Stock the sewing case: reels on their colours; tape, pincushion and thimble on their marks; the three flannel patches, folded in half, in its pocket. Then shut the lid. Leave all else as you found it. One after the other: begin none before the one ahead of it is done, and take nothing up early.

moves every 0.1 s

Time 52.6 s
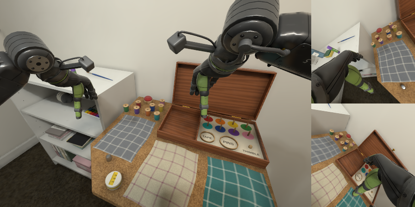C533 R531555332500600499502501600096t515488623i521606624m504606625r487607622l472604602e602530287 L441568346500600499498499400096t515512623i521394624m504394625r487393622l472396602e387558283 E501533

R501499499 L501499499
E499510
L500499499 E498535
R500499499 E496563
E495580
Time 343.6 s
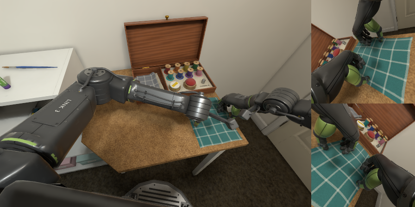C552 R576628332500600500456500590035t514517625i521567626m504565625r487563622l472567609e631562250 L547627324500600500447500415035t514481625i521428625m504435626r488435622l473433609e458571318 E509552

Ri500495500m500495500r500494500l500495500 L498503498t502478495i500509498m500505498l500501500
Ri500496500m500495500r500494500l500495500 Lt503469491i500515497m500507497
Ri500495500m500495500r500494500l501495500 L498503498t503472490i500514496m500509497r500501500
Ri500494500m500495500r500494500l501495500 L498503498i500511497m500509497r500503500l500503500
R499499499i500494500m500495500r500494500l500495500 L499499499500500500500t498516508i500496503m500496502r500505500l500505500
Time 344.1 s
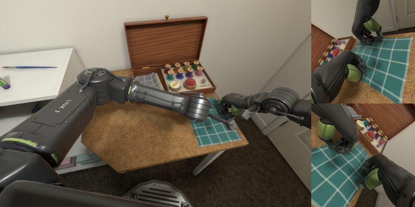C552 R576628332500600500456500590027t515516625i521560626m504557625r487553622l473558609e631562250 L547628324500600500447500415000t517450616i521441622m504442622r488438622l472436609e458572318 E509552

Ri500498499m500495500r500494499l500495500 Lt498516508r500505500l500505500
Rm500495500l500495500 Lt498512507i500498503r500506500l500505500
Rm500495500l500495500 Lt499500502i500500502r500506500l500505500
Rm500495500l500496500 Lt499498501i500502501r500506500l500505500
Rt500510499i499498500m500499499r500501500l500499500 Lt499496500i500504500r500506500l500505500
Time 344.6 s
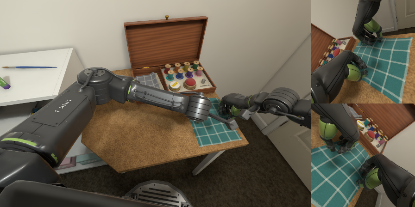C552 R576628331500600500456500590020t515518625i521558625m504550626r487547621l472550609e631562250 L547627324500600500447501415008t516462625i521442626m504436625r488447622l472444609e458571318 E509552

Rt502523495i499491497m500497497 Lt499495500i500506500r500506500l500505500
Rt503534490i499485494m501494496r500500501l501500500 Lt499494500l500505500
Rt503532487i499484493m501491496r500499500l500499500 Lt500494499i500507499l501504500
Rt502521491 Lt500494499i500503499
Ri499488495m500494498 Lt501493497i500507497m500502499r500495500l500496500
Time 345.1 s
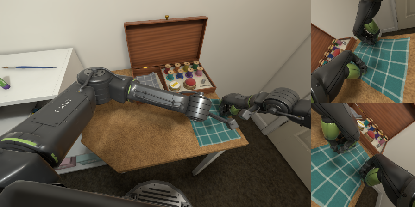C552 R576628331500600500456500590000t516545619i520551623m505543622r487547621l472549609e631562250 L547627324501600501447501415001t515456625i521445626m504436625r488452622l473451609e458571318 E509552

Rt503515493i499486494m500495498 Lt502482492i499513495m500505498l500495500
Ri500484494 Lt504472485i498520492m500508497
Rt503516493i501483493 Lt505473485i498521491m500507498
Ri503482493 Lt505477487
Lt505483490i496512493m501505498r500501500
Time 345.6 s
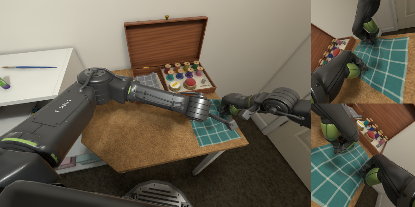C552 R576628331500600500456500590000t516545619i520552625m505542622r487547621l472549609e631562250 L547628324500600500447501415000t513443619i522453624m503440624r488447622l472446609e458571318 E509552

Rt502517492i500481492 Li497512494
Li498512494
hold
Rt503518491i500480491
hold
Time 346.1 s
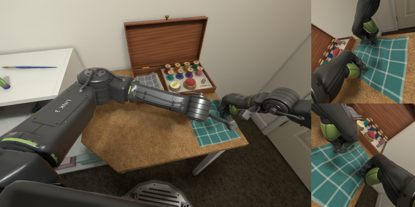C552 R576628331500600500456500590000t516545620i520552626m505542622r487547621l472549609e631562250 L547628324500600500447500415000t512443619i521453623m504439624r488448622l472446609e458571318 E509552

R500500500
R499501500
R499502499
R499503499
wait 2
R499501499 L499498500t506486492i499511495m501505498r500499500
R499499498 L499497500t504501499i500499499m500499499r499491500l499492501
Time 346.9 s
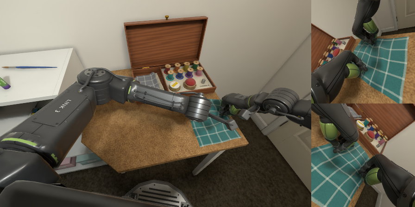C552 R576628332500600500456500590000t516545620i521551626m505541622r487547621l472549609e631562250 L547628324500600500447500415000t512443619i520453624m504439624r488448622l472446609e458571318 E509552

R499495498 L499494499t503525505i501481502m500490501r499483500l499482501
R499491498 L499492499t502539506i501469503m500487501r500480500l500479500
R499488498 L499491499t502537506i501473503m500487501r501487500l501487500
R498487498 L499490498t503523502i500484500r501490500l501491499
R498487499 L499490499r500494500
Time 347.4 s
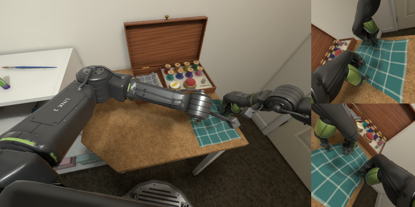C552 R576624331500600500456500590000t516545620i521551626m505541622r487547621l472549609e631561249 L547624323500600500447500415041t514480624i521425626m504424625r488426622l472424610e458570318 E509552

R499489499 L499491499
R499491499i498482491m500501498r500504500l500502500 L499494499
R499494499l500504500 L499496499t500501500
R499496499499500500500m500500499 L499497499l500499500
Rt502515493i498483492m500500501
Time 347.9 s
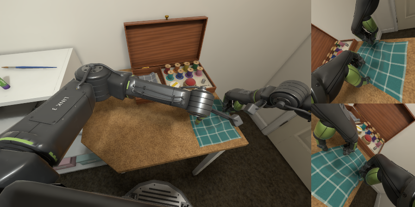C552 R576620331500600499456501590000t516546620i521552626m505543621r487551621l472552609e631560249 L547621323500600500447500415046t515484624i521423625m504423625r488422622l472421610e458568318 E509552

Rt501506497i499488495m500502501
Rt500497500i499494498m499504502
Rt498489503i498499500m499506503
Rt498490502
hold
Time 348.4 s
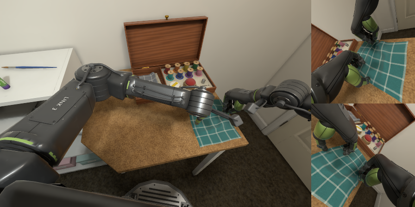C552 R576620331500600499456501590000t515540621i522551626m504547624r487551621l472553609e631560249 L547621323500600500447500415046t515484624i521423625m504423625r488422622l472420610e458568318 E509552

Rt500502499i500496498m500500499
Rt502516495i499490496m501496498
Rt504527489i498485493m501493496
R499500499t500491503i500511502m499516503r500512500l500508500
R499502498501500500500t500476503i501527502m499526502r499525501l500519500
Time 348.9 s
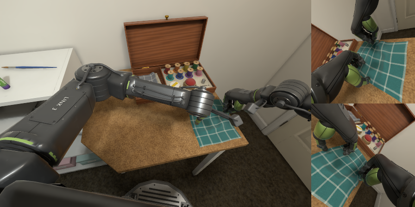C552 R576620331500600499456501590000t514543621i521549625m504548624r487551621l472553609e631560249 L547621323500600500447500415046t515484624i521423625m504423625r488422622l472420610e458568318 E509552

R499504497t500471503i502527502m499527501r500521501l500523500
R499504496i500517500m501516499r501512500l500516500
R498504497t500491500i499509499m501508499r501507499l501511499
R498502498
Rr500504500
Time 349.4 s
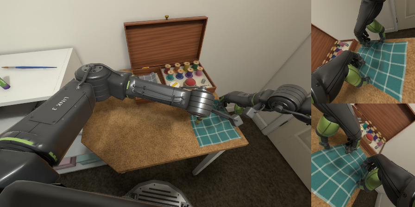C552 R575623329500600500456500590048t514514624i522577626m504577625r488576622l472579609e631561248 L547621323500600500447500415046t515484624i521423625m504423625r488422622l472420610e458568318 E509552

Rt501501500l500501500
Ri500500499
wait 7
R499502499501500500500
R499505499
R499506499
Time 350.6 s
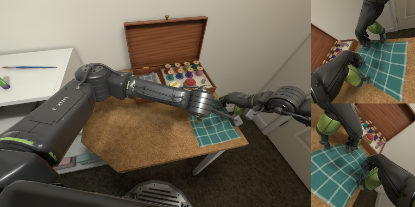C552 R575624329500600500456500590049t515515624i521579625m504578625r487579622l472581609e631561247 L547621323500600500447500415046t515484624i521423625m504423625r488422622l472420610e458568318 E509552

R499506500
R499506500
R499505499
hold
R499500499
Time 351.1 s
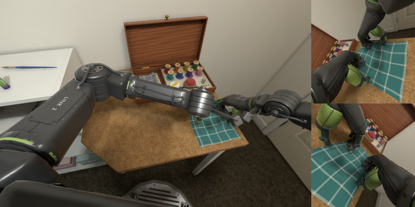C552 R575628329500600501456500590049t515515624i521579625m504578625r487579622l472581609e631562248 L547622323500600500447500415046t515484624i521423625m504423625r488422622l472420610e458568318 E509552

hold
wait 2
R499500499
R499502499
R499503500
R499504499t500500501
